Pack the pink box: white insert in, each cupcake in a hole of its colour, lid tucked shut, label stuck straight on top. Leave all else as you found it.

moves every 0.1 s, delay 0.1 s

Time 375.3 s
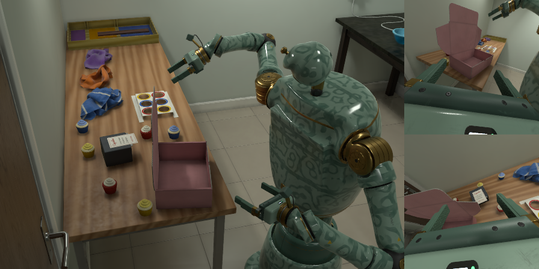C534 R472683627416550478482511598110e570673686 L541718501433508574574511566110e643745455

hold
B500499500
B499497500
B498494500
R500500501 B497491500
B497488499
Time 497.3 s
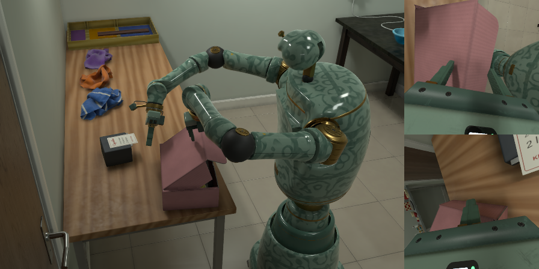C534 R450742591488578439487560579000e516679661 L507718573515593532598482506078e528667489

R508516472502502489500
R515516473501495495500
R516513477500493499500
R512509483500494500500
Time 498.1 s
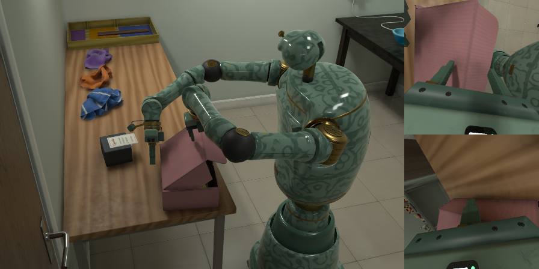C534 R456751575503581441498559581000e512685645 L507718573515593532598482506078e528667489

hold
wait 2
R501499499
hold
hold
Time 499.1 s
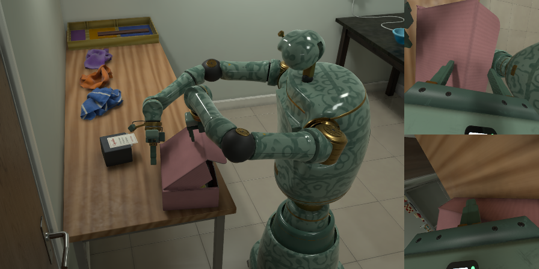C534 R457751574503581441497559581000e512685645 L507719573510594531599487507078e528667488

R513499495 L502516498498496525500
R509499497500499500500 L496519499498498522500
L488519498499499514500
L482519498
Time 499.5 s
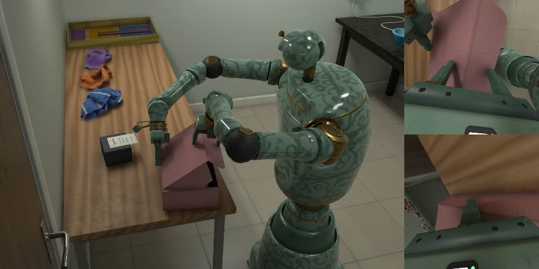C534 R461751573503581441496559581000e513683648 L507726572480594529598518510078e530665486

L482518497
L490520498499500504500
L501521500498500510508
L508520501499500509500
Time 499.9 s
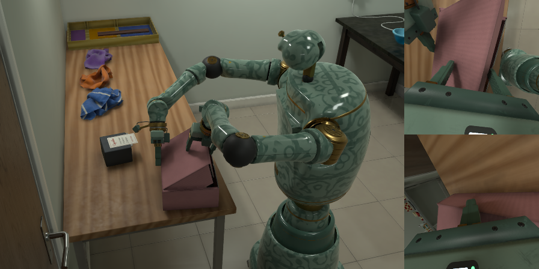C534 R461751573503581441496559581000e513683648 L501733571474592528596524510079e529669486

L510519501500500502500
L510514501500500493500
L508509501500500488500
L505504501501500490500e499503501
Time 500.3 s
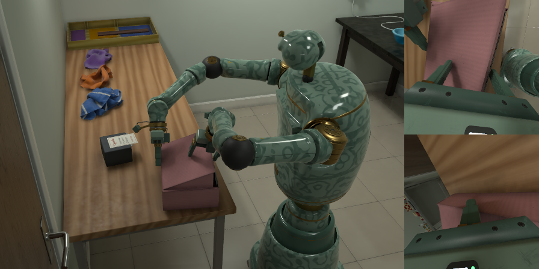C534 R461751573503581441496559581000e513683648 L505740572473592528596525510087e528672487

hold
L502501500
hold
L502501500500500498500
L503503500500500494500
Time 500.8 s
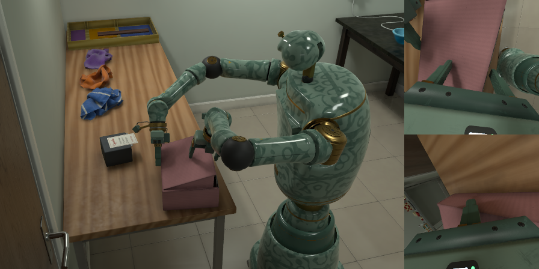C534 R461751573503581441496559581000e513683648 L505740572478593529598519511087e528672487

L505505500501500489500
L506508500502500483500
L506509500502500480500
L504508500501500482500
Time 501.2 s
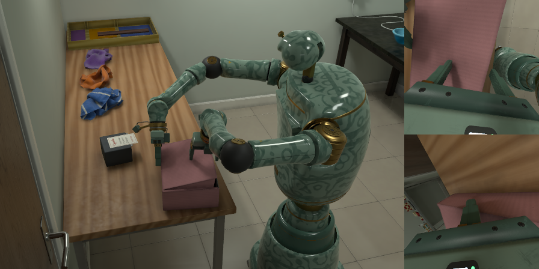C534 R461751573503581441496559581000e513683648 L506742572487595530599510511087e527675486

L503505501501500486500
L503502501501500492500
hold
hold
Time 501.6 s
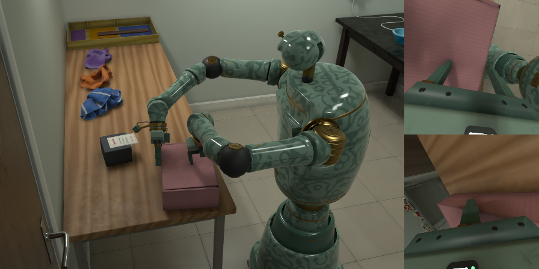C534 R461751573503581441496559581000e513683648 L507744572509594532599487511087e526679488

L502501500
L502503500
L502505500
L502505500
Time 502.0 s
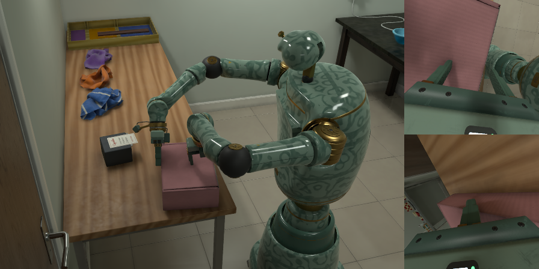C534 R461751573503581441496559581000e513683648 L507745572509594532599487511087e526679488

L502505500
L502505500
L502507500
L502508500
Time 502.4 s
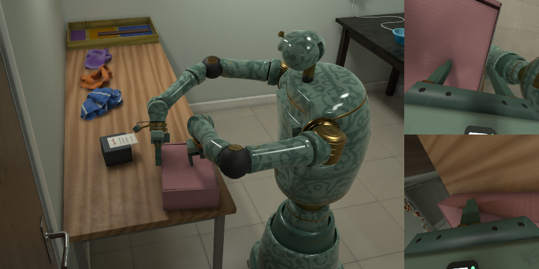C534 R461751573503581441496559581000e513683648 L507746572508594532599488511086e526680488

L501499500
L501499500500500498500
hold
hold
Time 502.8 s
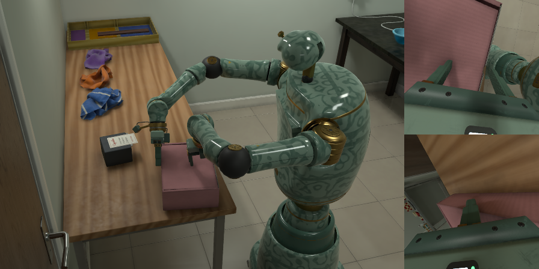C534 R461751573503581441496559581000e513683648 L507746572508595532599488511086e526680488

hold
hold
R495491500 L502489500500500498500
R489482501 L501478501500501500460
R488470506 L496470503499504507460
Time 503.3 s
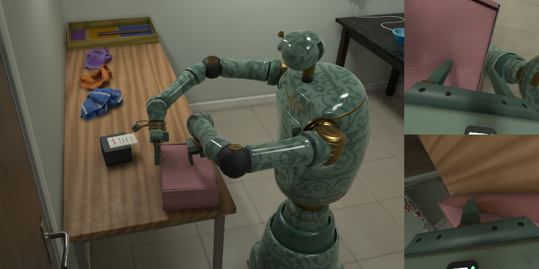C534 R460749573503581441496559581000e513683648 L507743572509594532599487511083e526680487

R491463514501500502540 L491471505498507514472
R494460530507502507540 L486479507497510521500
R497463545513503512540 L484488508496512525500
R500468554518503516534 L483492508496513527500
